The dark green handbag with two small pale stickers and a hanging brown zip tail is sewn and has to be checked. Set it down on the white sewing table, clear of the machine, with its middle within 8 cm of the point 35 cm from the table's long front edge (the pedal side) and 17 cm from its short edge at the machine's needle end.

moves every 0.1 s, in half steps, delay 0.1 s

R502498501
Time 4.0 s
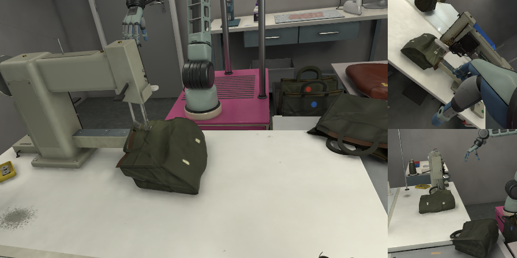C530 R443551503500600501480501402081t513490603i518589604m503590605r489590602l476588586e500505618

R507498499500502500500
R517498497500506500500t500501500i500499500m500499500r500499500
R535500488499512497500t500504501i500498501l500499500
R552500479499520497500t500509502i500496501m500497500r500498500l500498501
R567500466499528497500t500501500i500499500m500498500
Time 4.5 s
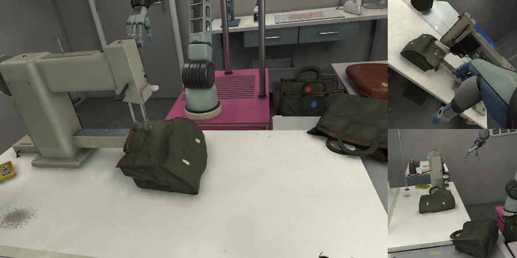C530 R449551501502600500473501404081t513492604i518588605m503589605r489589602l476587586e503505618

R577500451497534496500t500499500i500499500m500497500r500497500l500499501
R578502440496536494500t500498500r500498500
R572502435496534494500i500499500m500499500r500499500l500501499
R569504427495536496500t500502500i500498500m500498500r500498500l500498501
R565506425495536496500t500501500i500498500m500499500r500499500l500499501
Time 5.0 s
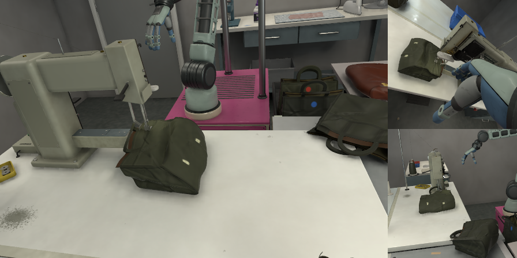C530 R468552485505600497444501417080t513493604i518585605m503586605r490586602l477585587e516504609

R562506423495536496500t500503501i500497501r500497500l500499501
R556508420495534496500t500510502i500494501m500497500r500497500l500499501
R553510417495536496500t500503500i500497500m500499500
R552512416495536496500t500510501i500495501m500497500
R545512420495534497500t500517500i500491501m500495500
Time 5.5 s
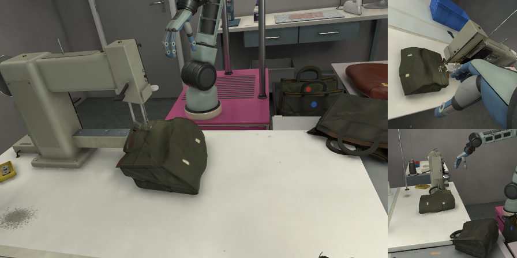C530 R484554463507599491419500441068t513500606i518579606m503583605r490582602l477582589e524501589

R539514423495532497500t500496499i500502500m500499500
R534514430495528497500i500505499e481490420
R528514438496524498500
R523512442496522498500
R522512446496522498500
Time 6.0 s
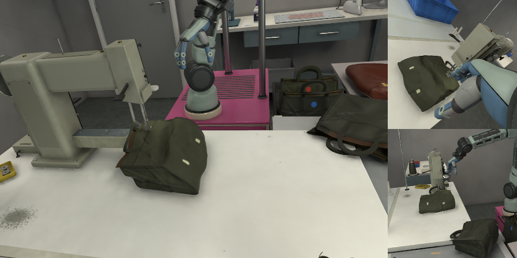C530 R493558443505599486406500465071t513498605i518581606m503582605r490582602l477582589e521499566

R521518439496524498500e585540421
R518524431496528500500e611562407
R514532420494530499500e600570393
R508538415494534499500e571570385
R496546416494536499500
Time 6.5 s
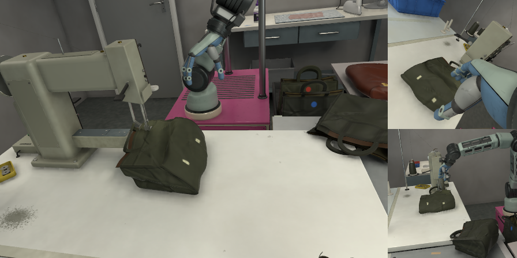C530 R497565423502598481400500491072t513497605i518582605m503582605r490582602l477582589e542511543

R482554422494534499500
R466560437496532500500
R449566453496530500500
R441562474496520500500
R440556491497510501500e491520464
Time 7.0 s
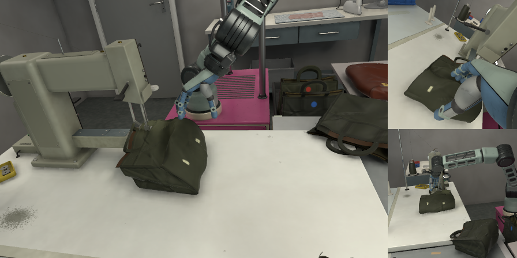C530 R489581405495597477402500522072t513497605i518582605m503582605r490582602l477582589e550530513

R451540501
R467524504
R485512504
R494504504
hold
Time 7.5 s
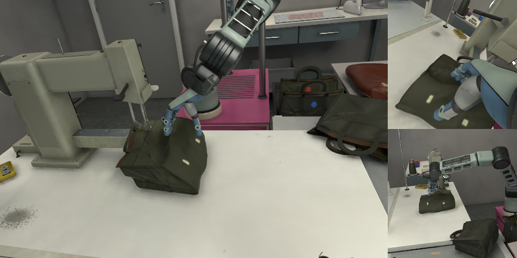C530 R479590405494597476403500524072t513497605i518582605m503582605r490582602l477582589e549533508

hold
R499496502
hold
R498496504
R498494504
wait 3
R491502505
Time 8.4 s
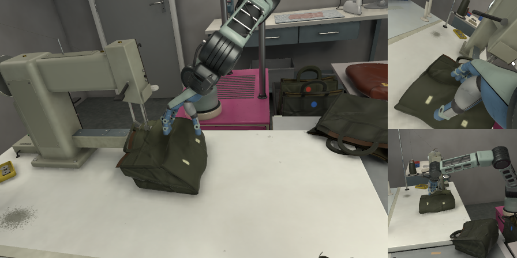C530 R479589405494597476403500524072t513497605i518582605m503582605r490582602l477582589e548532508

R481510507
R471526510
R465542512
R473556509e498510486
R488564506e503516484
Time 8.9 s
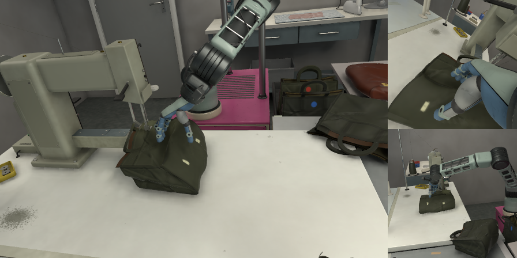C530 R472597407494597476403500524072t513497605i518582605m503582605r490582602l477582589e548533506

R496566503
R499564502t500504500i500496500m500496500r500496500l500499501
R499546502m500495500r500495500l500498501
R499530502t500504500i500496500m500495500r500495500l500497501
R501514503t500504500i500496500m500495500r500495500l500496502
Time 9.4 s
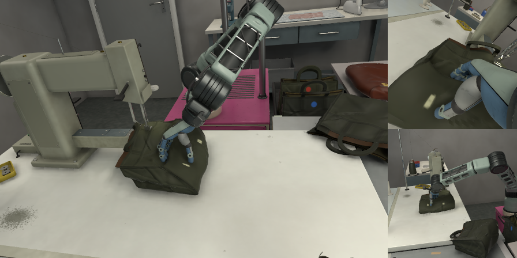C530 R472613407494597477403500524066t513500605i518578605m503578605r490579602l477581589e550539502

Rt500505500i500496500m500495500r500494500l500495502
Ri500496500m500495500r500494500l499494501
Rt500505500i500496500m500495500r500494500
Rt500505500i500496500m500495500r500494500l499494500
Rt499505500i500495500m500495500r500494500l500494500
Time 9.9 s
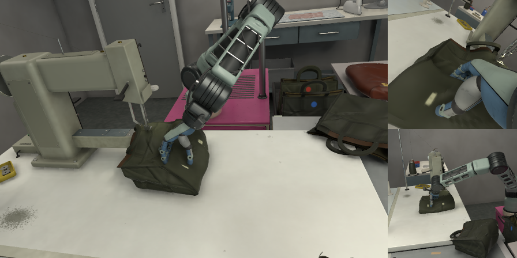C530 R472614407494597477403500524056t513503604i518572605m503571605r490573602l477573591e550540501

Rt499505500i500496500m500495500l500494500
Rt499505500i500495500m500495500r500495501l500494500
Rt500506500i500495500m500495500r500495501l500494500
Ri500495500m500495500r500495500l500494500
Rt500506500i500495500m500495500r500495500l500494500
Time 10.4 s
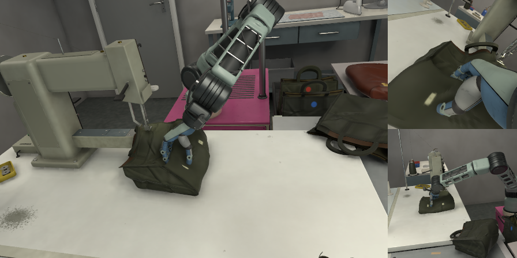C530 R472614407494597477403500524046t513507604i517565605m503565605r490566602l477565591e550540501

Ri500495500m500495500r500495500l500494500
Rt500506500i500494500m500495500r500495500l500494500
Rt500506500i500494500m500495500r499495500l500495500
Rt500506500i500494500m500495500r499495500l500495500
Rt500506500i500494500m500495500r500496500l500495500
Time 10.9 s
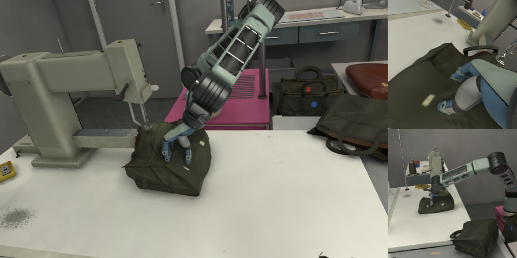C530 R472614407494597477403500524035t513510605i517557606m503558605r490559602l477559591e550540501

Rt500507500i500493500m500495500r500495500l500495500
Ri500493500m500495500r500495500l500495500
Rt500508500i500492500m500494500l500495500
Rt500503500i500491499m500494500r500496500l500495500
Ri500490499m500494500r500496500l500495500
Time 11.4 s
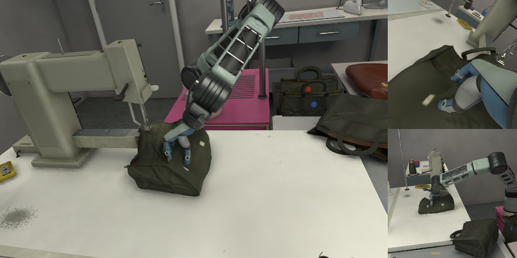C530 R472614407494597476403500524026t513512605i518550607m503551606r490552602l477553592e550540501

Ri500490498m500494499r500496500l500495500
Rm500494499r500496500l500495500
R499498502i500493498m500494500r500496500l500495500
R496492503m500494500r500496500l500494500
R494484504m500494499r500496500l500494500
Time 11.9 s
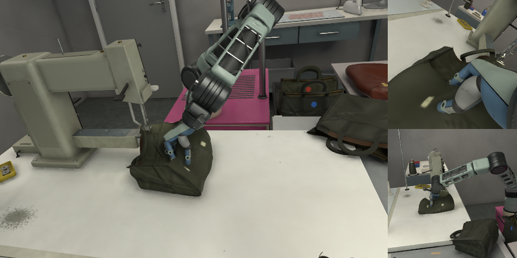C530 R471614407494597477403500524021t513509605i518542606m503543606r490546602l477546592e550540501

R492480503t500518498i499494498m500498499r500493500l500494499
R491478505t502534492i498486493m501495496
R491478505t504546483i496480489m501491494
R491480505t505543481i497480488m501490495
R494486504r500500501l500499500
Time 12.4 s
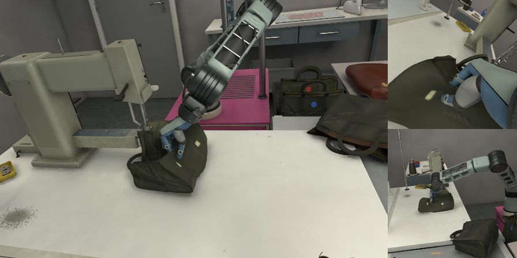C530 R469609408494597476403500524000t513524604i517536603m504537603r490538601l477540592e549538502

Rt504536482m501491496e495494502
Rt504537481
hold
Rt505538480
R500496500
R504490495
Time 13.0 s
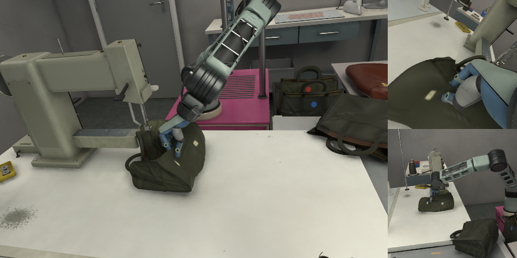C530 R469608408494597476403500524000t513525604i517536603m503537604r490538602l477540592e548536503

R511482490
R524470478
R533462469
R543460465
R550466464
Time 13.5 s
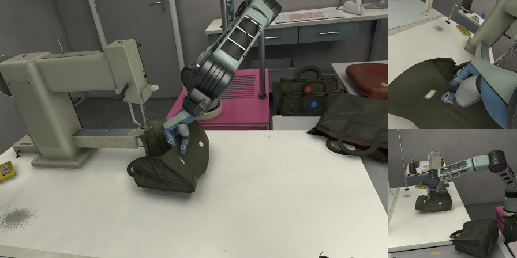C530 R475602402494597476403500524000t513525604i517537603m503537604r490538602l476540592e548537502

R559474464e504514491
R562482468e507516490
R564484469e510520489
R566482470500498500500m502490494e508520488
R567472468500490500500e503512493
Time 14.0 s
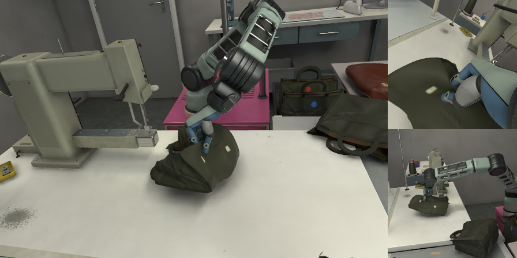C530 R491596392494597476403500524000t514526604i517537604m503537605r490538602l476540592e550542499

R565462467500482500500e499502497
R559454469500478500500e496494500
R549454472500476500500
R536462480500482500500
R520474490500488500500
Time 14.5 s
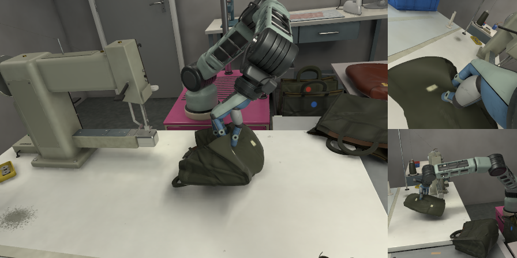C530 R508587383498597476400500507000t514526604i517537604m503538605r490538602l476540592e550542499

R508488497
hold
hold
hold
R499494502
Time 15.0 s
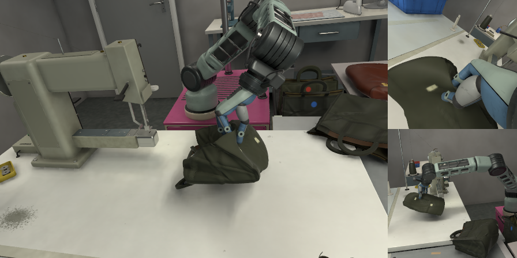C530 R510585382499597476400500503000t514526604i517537604m503538605r490538602l476540592e550542499

hold
hold
hold
R510494498500496500500
R523490493500490500500
R545486484502484501500
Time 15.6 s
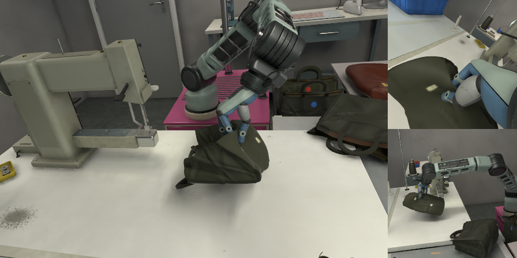C530 R511584381500597475400500501000t514527604i517537604m503538605r490538602l476540592e550542499

R563484475502476501500
R583484467500470500500e497506492
R593486463500466500500
R594494461501464498500
R597506460501464498500
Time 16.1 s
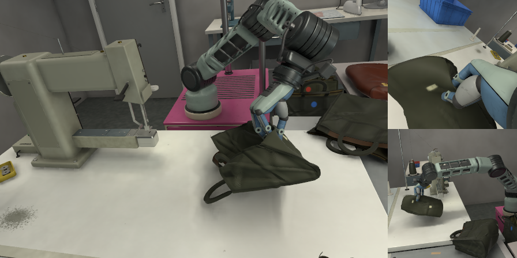C530 R532582372506597477403500475000t515527604i517537604m503538605r490538602l476540592e550544497

R589522463500466500500
R580544468500466500500e508528484
R562566477498472499500e512524493
R541582484498480499500e517524497
R521580493500488500500
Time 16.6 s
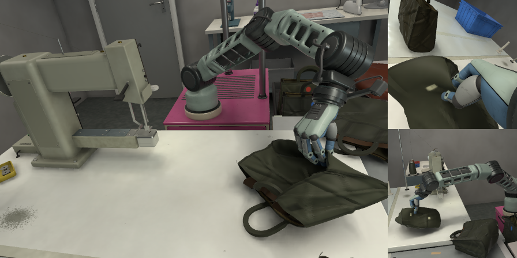C530 R554594363512597479415500448000t515527604i517538604m503538605r490538602l476540592e552552492

R504564500
R499546502
R499528502
R499512502
R500504504
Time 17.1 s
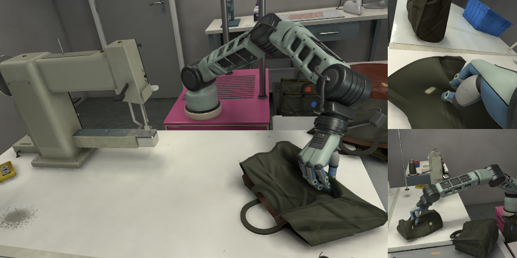C530 R556609362513597480417500445000t515527604i517538604m503538605r490538602l477540592e556557492

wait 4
Rt503535482i497481489
Rt502526489i499491495m501499497r499507501l498506501
Rt499505498i500512502m500513501r499516501l498515502
Rt498487501i501527502m500522500r499527501l499523501
Rt497483501i501524500m500524500r500522499l502521499
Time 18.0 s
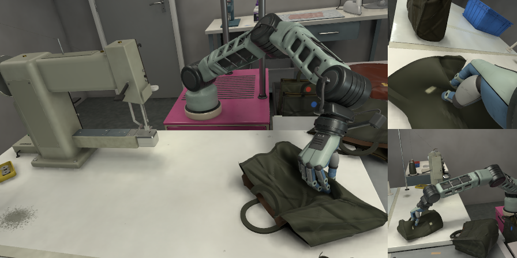C530 R556609363513597480416500445001t515529603i517542605m503542605r489544603l475546593e557557492

Rt497483500i501519497m501519498r501513499
Rt497488499i500509498m501513498r501505499l502507499
Ri500502500m500505499r501503499
R497496501t499493499i500500501m500505500r500505499l500504500
R497488501t500486499i500508501m500513500r500514499l500508499
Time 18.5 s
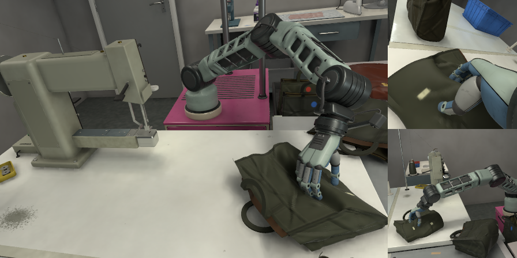C530 R556609363513597480416500445048t512508604i518569604m504569604r490566602l477568592e557557492

R499476502t500482498i500513500m500519499r500519499l500512497
R499458502t501491500i500513499m500518499r501519498
R499442502t501500501i500509499r501514498
R497432507t501505502i500503500m500498501r500503500
R496426513i500499501m500493502r499495502e482468509
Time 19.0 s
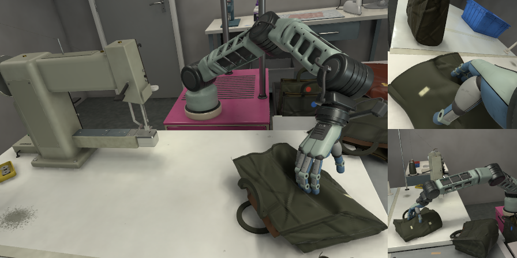C530 R556601363513597480416500445080t512493603i518583605m504589603r490588600l477580589e555555492

R493426523r499493502
R489426532i500498500
R486432538
R486440538r500499500
R491458529
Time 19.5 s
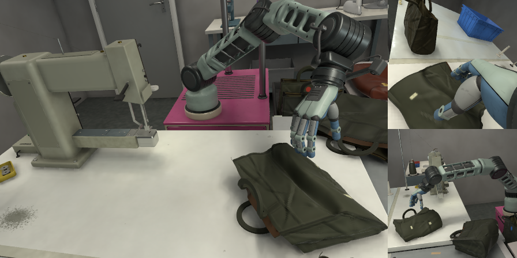C530 R554582369513597480416500445072t513497604i518581605m504582605r489583602l477580589e552545498

R496474518
R496488509
R498494504
hold
hold
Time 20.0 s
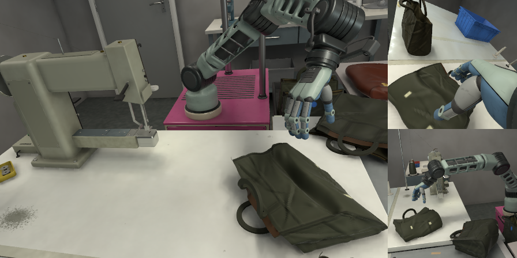C530 R552576373513597480416500445072t513497604i518582605m504582605r489582602l477580589e552540502

hold
hold
hold
hold
hold
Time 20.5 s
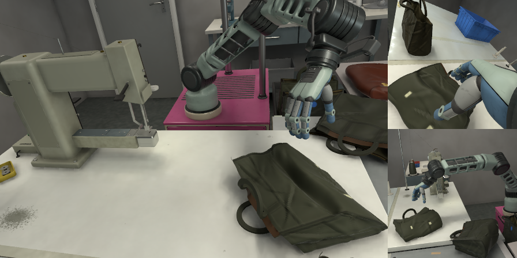C530 R552576373513597480416500445072t513497604i518582605m504582605r489582602l477580589e552540502

hold
hold
hold
hold
hold
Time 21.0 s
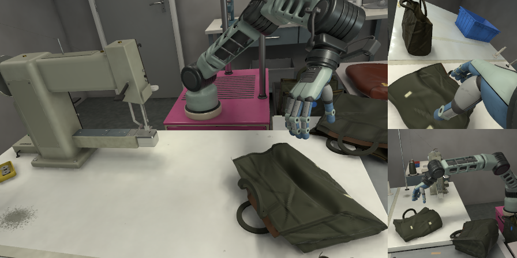C530 R552576373513597480416500445072t513497604i518582605m504582605r489582602l477580589e552540502

done
